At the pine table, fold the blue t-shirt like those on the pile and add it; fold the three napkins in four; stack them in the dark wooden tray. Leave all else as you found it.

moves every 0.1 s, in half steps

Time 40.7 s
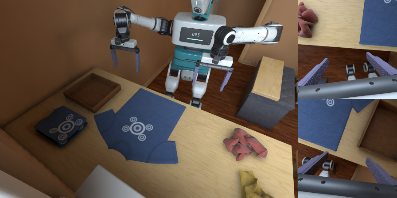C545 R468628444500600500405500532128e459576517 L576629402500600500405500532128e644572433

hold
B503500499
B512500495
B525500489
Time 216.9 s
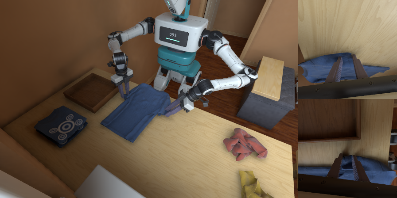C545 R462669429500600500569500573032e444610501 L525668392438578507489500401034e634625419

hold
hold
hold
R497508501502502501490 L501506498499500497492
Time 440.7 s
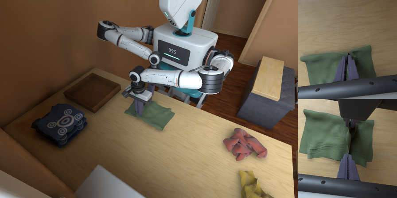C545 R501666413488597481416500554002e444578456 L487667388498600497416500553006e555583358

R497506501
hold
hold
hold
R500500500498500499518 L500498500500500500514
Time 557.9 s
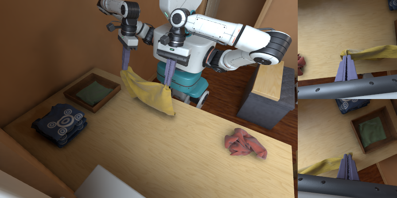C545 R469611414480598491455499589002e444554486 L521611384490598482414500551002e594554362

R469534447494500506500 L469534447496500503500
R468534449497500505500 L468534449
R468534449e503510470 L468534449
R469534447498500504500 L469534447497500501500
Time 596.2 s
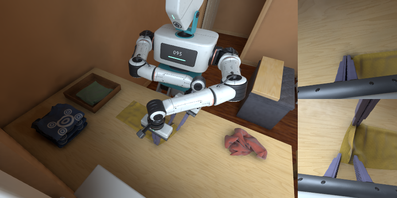C545 R534668368468593481423486562041e487604411 L511669344505600507419500558002e579592358

R511504513e507490499
R510506515e508498498
R510506515e508502498
R510506512e507500499
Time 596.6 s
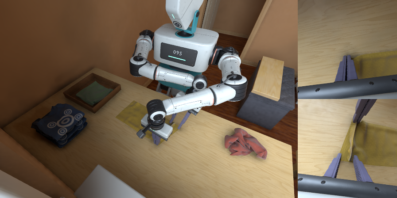C545 R536668370467593481423486562041e488603411 L511669344505600507419500558002e579592358

R508506511
R507506508
hold
hold
R504506505502498496500
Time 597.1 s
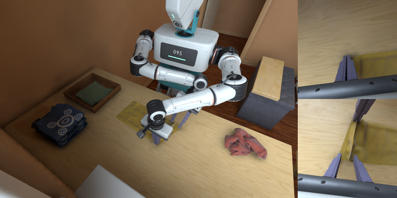C545 R536668371467592481423486562041e488602411 L511669345506600507419501558002e579591358

R503508504498496495500
R501510503496496491500
R501510503495494488500
R501510503495494488500
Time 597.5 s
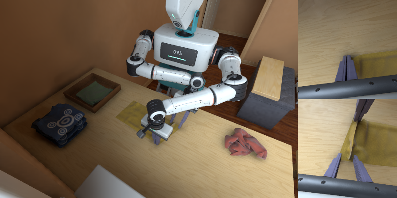C545 R536669371474593476421493561041e483603412 L511669345506600507419500558002e579591358

R503510504496494491500
R503508504498496492500
R501508503500496496500
R501508503501498498500
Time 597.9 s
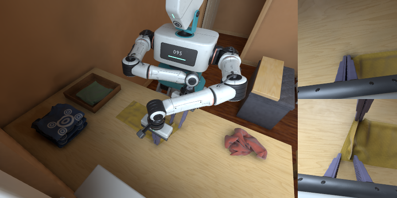C545 R536669371479594472419500559041e478604413 L511669345506600507419500558002e579591358

hold
hold
R501508503503500499493
hold
hold
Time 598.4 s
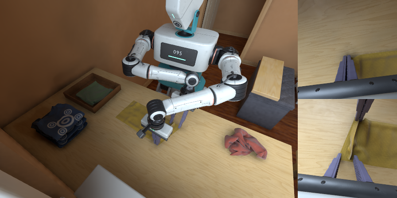C545 R536669371479594472419500559041e479604413 L511669345505600507419500558002e579591358

R501508503501498498504
hold
hold
R499508502502500501494
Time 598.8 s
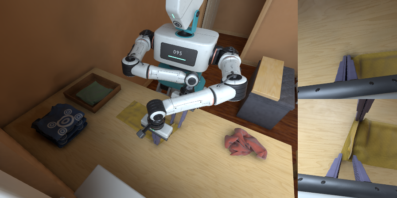C545 R536669371480594472419500558035e478604413 L511669345505600507419500558002e579591358

hold
R499508502501500498500
hold
R499508502500500500494
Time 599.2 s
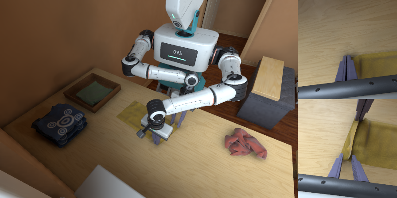C545 R536669371480594472419500558029e478604413 L511669345505600507419500558002e579591358

hold
R499508502
hold
hold
R499508502503500499490
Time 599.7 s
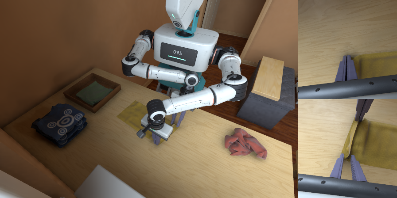C545 R536669371479594471419500558023e478604413 L511669344505600507419500558002e579591358

R498508504503500499490
hold
hold
R499508502501500498493
R499508502501500498493
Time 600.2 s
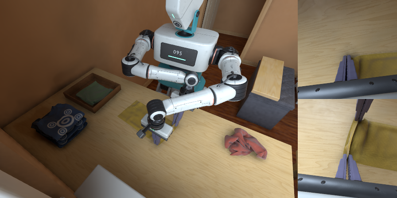C545 R536669371480594472419500558006e478604413 L511669344505600507419500558002e579591358

hold
hold
hold
R499508502502500501490
hold
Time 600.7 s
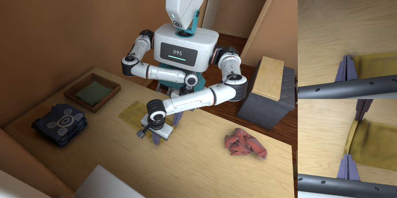C545 R536669371480594472419500558002e478604413 L511669344505600507419500558002e579591358

hold
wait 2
R497500501 L501494498499500502500
R495490502 L502486501
R492472502 L504474502496500503500
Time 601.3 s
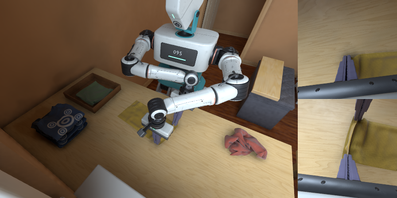C545 R535667372480594472419500558002e477603413 L511667345504600506419500558002e580591358

R489458503 L504464505495500504500
R488454505502502501500 L503460506497502505500
R490452506e496466503 L501458507497504505500
R489454508501504503500e500450504 L498456508497502505500
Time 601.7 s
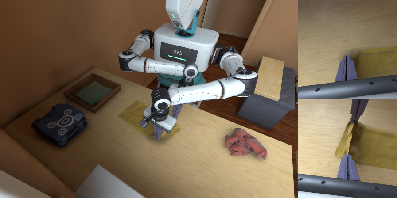C545 R533657373479594473419499559002e475597414 L511657346500600503420499560002e584585358

R491456509501504503500e501442507 L494456511497502505500
R491462509504504502500e500450509 L493462510498502504500
R492470507e501464507 L494468506498502504500
R494480506502502501500 L495478504
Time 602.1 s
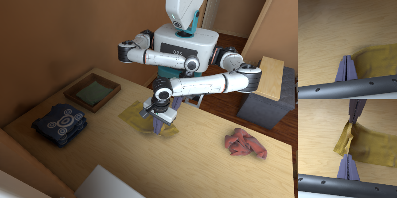C545 R531650374477594475421497561002e475586416 L510650348497600501420497561002e586581359

R498486504 L496486503501500503500
R499494502 L498494504
hold
L500500500
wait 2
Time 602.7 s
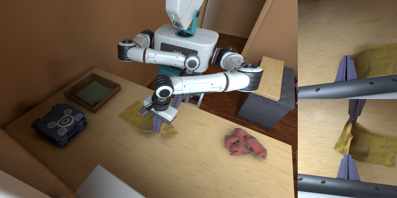C545 R531648375477594475421497562002e475585416 L510648348496600501420496560002e587581359

R500506496 L501506498
R500512491498500499500 L502514496499502497500
R500522487 L504522493500502496500
R500528484498500499500 L505530491503502495500
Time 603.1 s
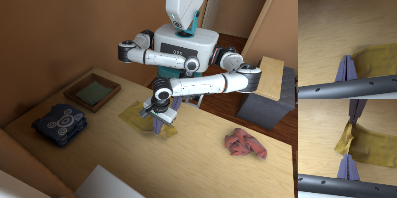C545 R531651373477594475421497562002e475587416 L510651347498600501421498561002e586582359

R500532482496500498500 L506534489503500495500
R500532482 L506534489503500495500
R500534482499500497500 L505534491503502495500
R502534483499500497500 L505536491503502495500
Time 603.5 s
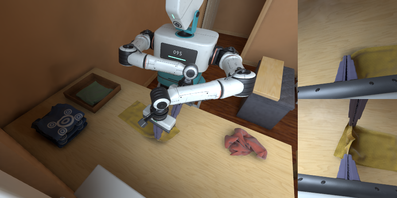C545 R531658369478594474421499562002e476591415 L511658345502600504421499562002e583586358

R503534486 L505536491502502496500
R502532488 L505536491
R504528488 L505530491503500499500
R502522492 L505524496504500497500
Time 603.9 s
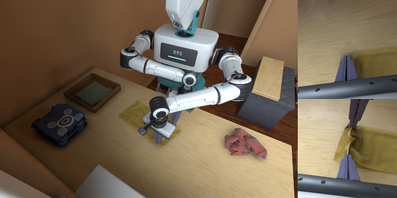C545 R531665366479594473421500562002e477595414 L512666343504600506422500562002e582591358

R501516494 L504518497
R502512496 L501512498
R501506498 L501508498
L500508500e497498501
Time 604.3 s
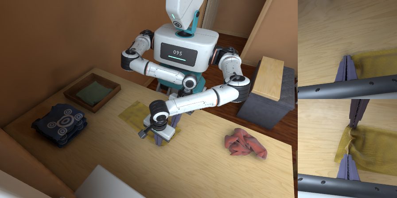C545 R532668365479594473421500562002e478596413 L513668343505600506422500563002e581592358

Le497498501
hold
R500500500500500500510
R500500500500500500505
R500500500500500500513
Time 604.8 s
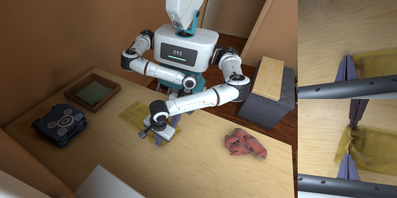C545 R532668365479594473421500562002e478596414 L513668343505600506422500563002e581591358

R500498500
R498496499500502500518
R498496499
R501494498500500500520
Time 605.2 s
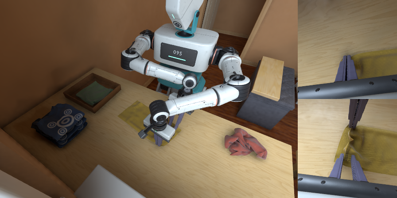C545 R532667365478594473422500562025e478596414 L513668343505600506422500563002e581591358

R505486498499502502500
R509480500497506501504
R512482502497510501500
R512488502498512504500
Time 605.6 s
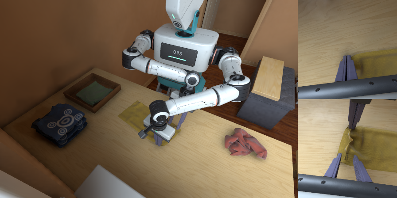C545 R533663366477593473425500566040e480594413 L513668343505600506422500563002e581591358

R511494501498510504500
R507498499499506502500
R503500499500504500500
R502500501
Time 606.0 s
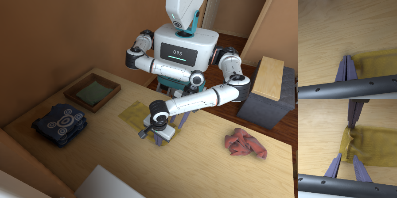C545 R535662366473593474429499570040e484593412 L513668343505600506422500563002e581591358

hold
hold
R499504497
R499508497501502498500
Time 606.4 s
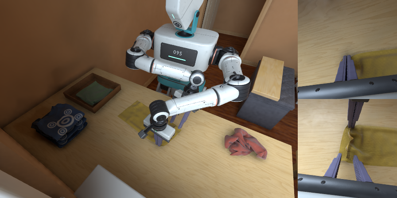C545 R535663366474593474429500570040e484593412 L513668343505600506422500563002e581591358

R500514500501504498500
R500520500501504498500
R501522498501506498500
R499520497501506498500
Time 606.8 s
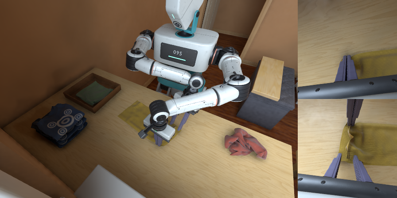C545 R535666366474593475431500573040e484595412 L513668343505600506422500563002e581591358

R498516499501504498500
R500514500501504498500
R500512500
R501508498503500499500
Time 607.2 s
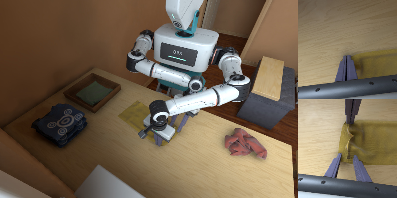C545 R535669366474594476433500575040e485597412 L513668343505600506422500563002e581591358

R500508500503500499500
hold
hold
R500508500500500500493
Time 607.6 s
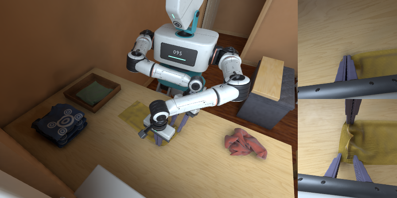C545 R535669366474594477434500575040e485597412 L513668343505600506422500563002e581591358

hold
R500508500501500498493
hold
hold
hold
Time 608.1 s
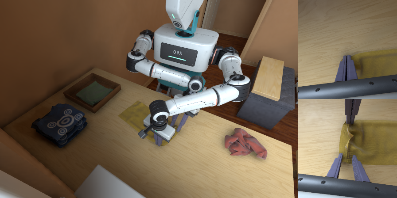C545 R535669366475594477434500575033e484597412 L513668343505600506422500563002e581591358

R500508500502500501490
R500508500502500501490
R500506500500500500490
hold
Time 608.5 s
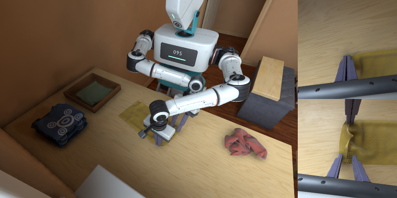C545 R535669366474594477434500575030e485597412 L513668343505600507422500563002e581591358

hold
hold
R500508500501498498493
hold
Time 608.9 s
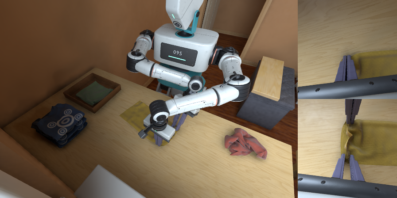C545 R535669366475594477433501575016e484597412 L513668343505600506422500563002e581591358

R498506499502500501500
hold
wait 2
R498506499500500500492
R498506499500500500492
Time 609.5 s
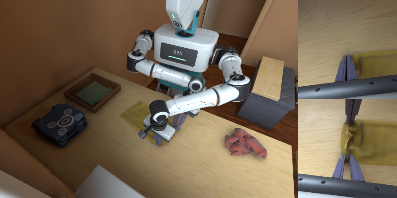C545 R535669366474594477434500575016e485597412 L513668343505600506422500563002e581591358

R498506499500500500492
R500506500500500500495
R500506500500500500495
R500506500503500499495
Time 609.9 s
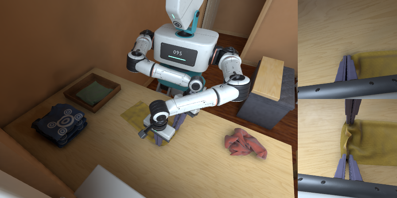C545 R535669366474594477434500575010e485597412 L513668343505600506422500563002e581591358

hold
hold
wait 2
R500506500500498500500
hold
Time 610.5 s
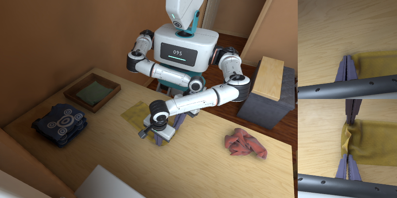C545 R535669366474594477433500575006e485597412 L513668343505600506422500563002e581591358

R498506499500500500500
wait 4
R499500502 L500502500
R498492504500498500500 L499494502497502501500
R494476506500494500500 L495482504496502503500
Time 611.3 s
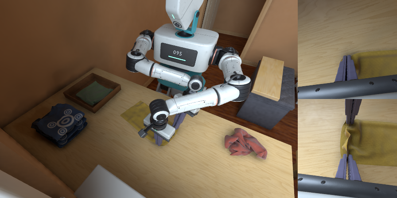C545 R535668366475594477433500574006e484597412 L513667343505600505423500563002e582591358

R494464508500492500500 L494468506495502504500
R494460511502494501500 L494462506497502505500
R493462510502494501500 L493466505497502505500
R493468510502494501500 L493470505497502505500
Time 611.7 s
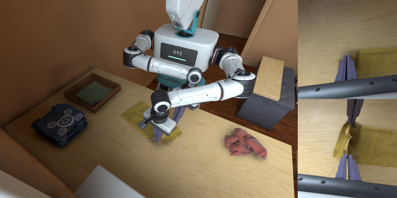C545 R533659368476594476429500570006e481592413 L511659344501600502423499564002e584587358

R493474510 L494476506
R496482507501498503500 L495482504498500504500
R498488504 L495488504
R499494502
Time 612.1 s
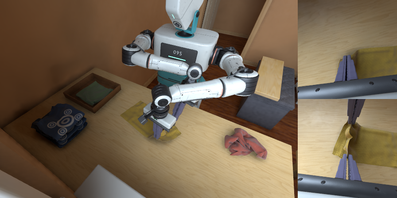C545 R533655370475594476428499569006e480589414 L510655345499600501424498564002e585585358

hold
hold
L500500500
L501500498500502500500
R501504498 L502504496
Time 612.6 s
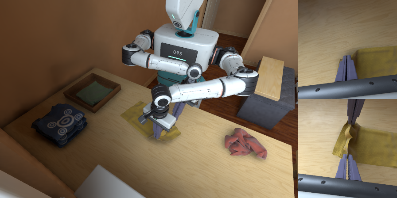C545 R532655369475594476428498569006e480589414 L510655345499600501424498565002e585585358

R505510496501498498500 L501512494500502500500
R506518492502498496500 L504520488498504499500
R508522489502500496500 L505526487498504499500
R508524489502500496500 L506530485498504499500
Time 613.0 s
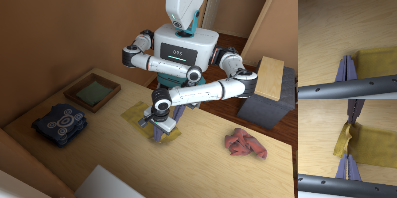C545 R534659368477595477428499569006e480591413 L511659343499600501425499567002e585587358

R507526490 L508530486498506499500
R509528491 L506530489
R508526493499500497500 L506530492e499508497
R507522495 L506528494
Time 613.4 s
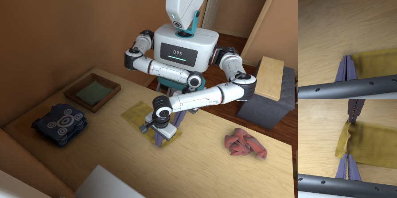C545 R536664366478595478427499569006e482595413 L512665341500600500427500569002e585590357

R505518496 L503522495
R504514497 L504516497
R503510499 L501512498
L500506500
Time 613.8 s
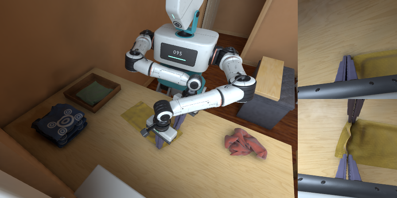C545 R536668365479595477427500569006e483596412 L513670340500600500427500569002e586591357

L500502500
hold
hold
R498498499502500501508 L500502500500500500511
R498496499502500501515 L500502500500500500518
